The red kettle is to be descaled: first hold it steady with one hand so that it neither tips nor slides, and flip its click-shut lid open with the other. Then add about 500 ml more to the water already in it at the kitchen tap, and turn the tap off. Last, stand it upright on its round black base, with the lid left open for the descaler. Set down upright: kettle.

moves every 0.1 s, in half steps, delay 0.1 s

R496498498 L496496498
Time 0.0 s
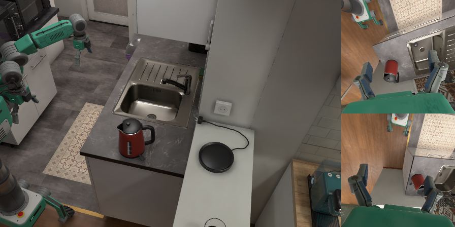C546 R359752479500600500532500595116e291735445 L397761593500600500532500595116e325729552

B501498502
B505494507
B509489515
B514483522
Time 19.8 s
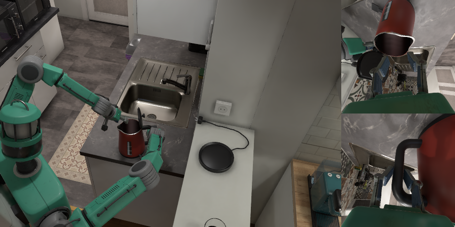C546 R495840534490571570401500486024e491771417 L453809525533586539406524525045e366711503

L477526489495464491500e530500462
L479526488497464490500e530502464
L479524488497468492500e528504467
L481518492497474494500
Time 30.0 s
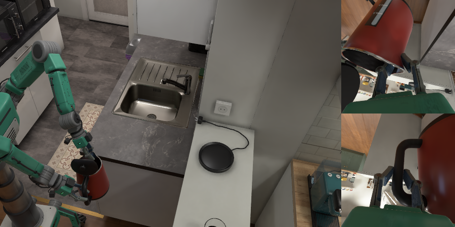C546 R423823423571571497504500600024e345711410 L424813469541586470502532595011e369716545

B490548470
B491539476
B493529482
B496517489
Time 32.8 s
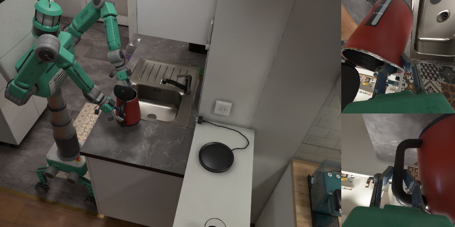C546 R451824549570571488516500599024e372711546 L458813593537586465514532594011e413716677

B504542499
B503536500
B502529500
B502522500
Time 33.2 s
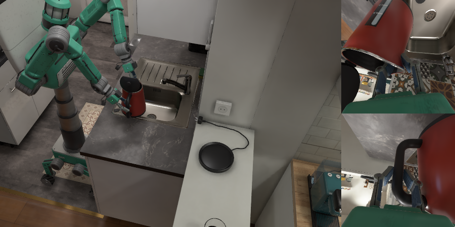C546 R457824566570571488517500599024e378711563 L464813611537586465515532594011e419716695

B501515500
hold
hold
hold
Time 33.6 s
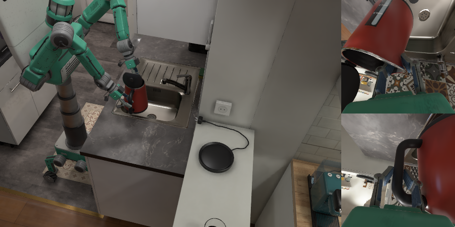C546 R459824574570571488517500599024e380711570 L466813619537586465515532594011e421716701

hold
hold
hold
hold
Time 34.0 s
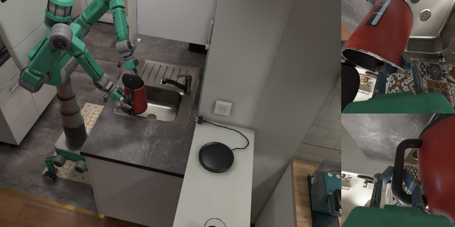C546 R458824571570571488517500599024e380711569 L466813616537586465515531594011e421716701

hold
hold
hold
R496496502 L494490505500500500500
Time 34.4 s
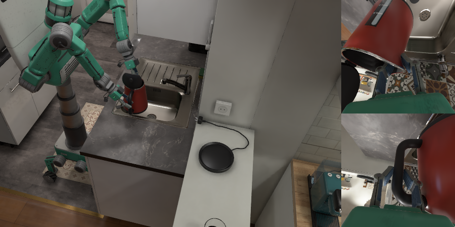C546 R459824572570571488517500599024e380711570 L466813617537586465515532594011e421716702

Re509506471
Re511510438
Re511516418 L498488502
Re512524408
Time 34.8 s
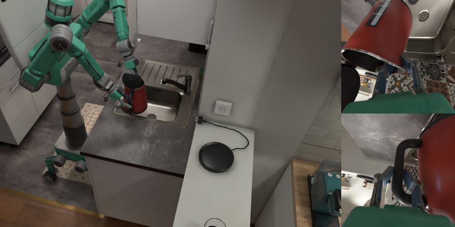C546 R459824572570571488516500599024e381711565 L466813617537587466515530594011e421716701

R498496502e511532402
Re513540398
Re511548398
Re511558398
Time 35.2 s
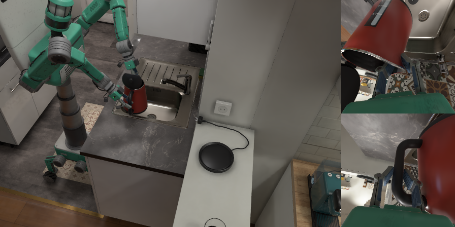C546 R459824572570571488517500599024e383717546 L466813617537587467515530594011e421716701

Re509566400
Re509574404
Re508580413
R499496506e509576433 L497490508
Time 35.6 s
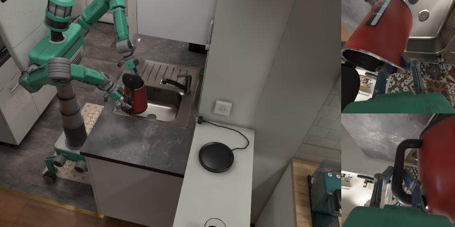C546 R459824572570571488517501599024e385730526 L466813617537587467515530594011e421716701

R504498516e511548469 L502492518
R512500533e521522508 L510496535
R523504558e538512536 L519500560494498501500
R531508577500500500500e548514555 L527502581494496501500
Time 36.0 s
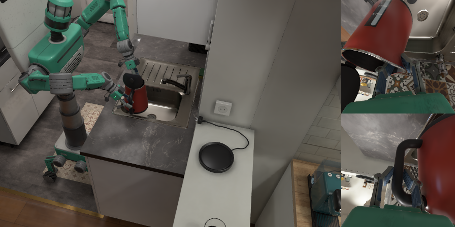C546 R460825575570571488516500599024e388740520 L467813619537587467515530594011e421716704

R536512589500498500500e551518563 L533504593
R538516590 L535508595496496500500
R540520590500496498500 L535510595
R538528586 L532516591496496498500e513526559
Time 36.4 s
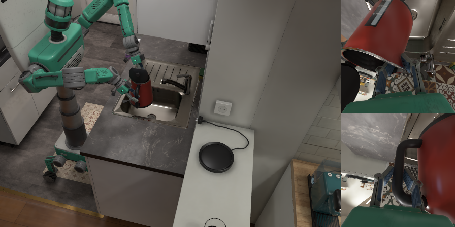C546 R468828592569571489516500599024e400743535 L474817637537587467513531594011e423718717

R532542571 L529532577e519530542
R526560551 L523550560496498500500e526534519
R520580532500498500500 L517568540e534538494
R514592519 L511582527e545554493
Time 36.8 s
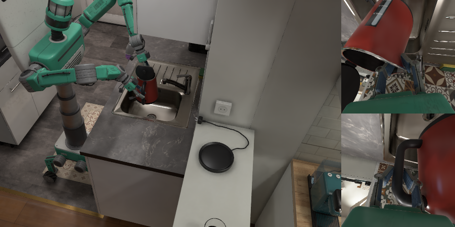C546 R476837608570571490514500599024e409751550 L482826653538586467512531594011e426722725

R511596511 L508584521
R511590511 L511580523
R519580510e517570524 L517572522
R529570505e512568519 L528562519
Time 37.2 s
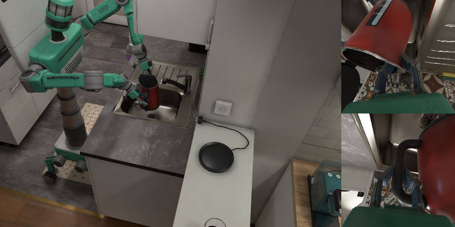C546 R480857612570571491514499599024e414766556 L485845657539587468512530595011e436736726

R544552495 L541544509
R553538490 L551528504e521526451
R557526486 L554516500e516510428
R553522484 L550514498e510504410
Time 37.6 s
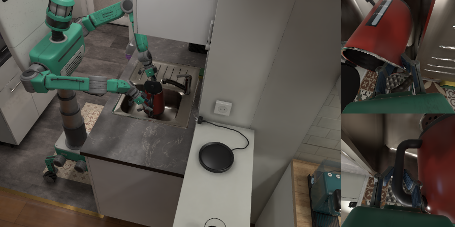C546 R490870613570571491513500599024e416778561 L495858658538587467512531595011e443746722

R541522485 L540512500e506506411
R527522489 L527512503e504516429
R513524490 L511516507e514530478
R503524494 L501520510e519542522
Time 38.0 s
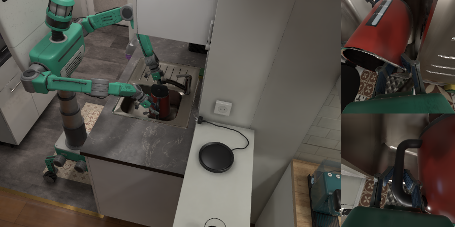C546 R499876611570571491514500599024e417785565 L505864656537587467512531594011e444747705

R500518496 L496516515e518542536
R498508498 L494508515496496498500e513530523
hold
hold
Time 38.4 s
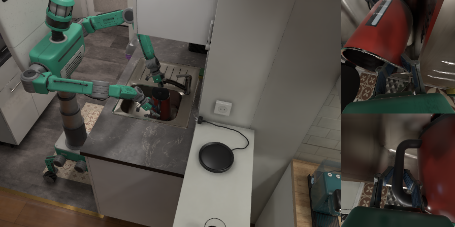C546 R500880611570571491513500599024e417790566 L506869656538586467512531594011e447754710

hold
hold
L499500508498498498534
hold
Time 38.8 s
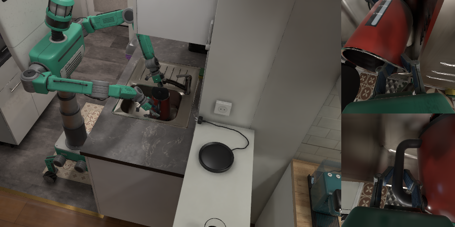C546 R500880611570571491513500599024e417790566 L505869657537587467512531594011e447754709

hold
hold
hold
hold
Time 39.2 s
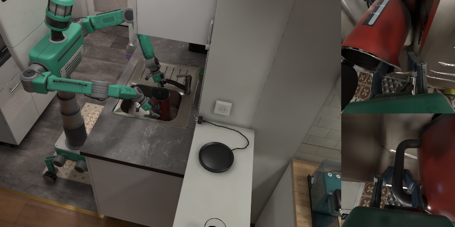C546 R500880610570571490514500599024e417790566 L506869657538586467511532594045e447755711

L492498503
L489486507
L481472512
L474454519
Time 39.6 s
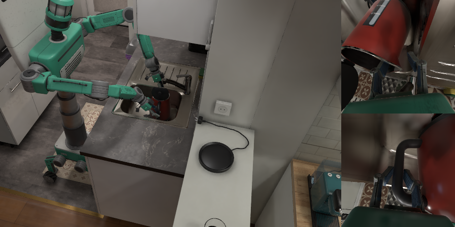C546 R500880610570571490514500599024e417790566 L505868658538586466511532594045e447754713

L470450521
L479468514e488472499
Le501502506
Le506520519
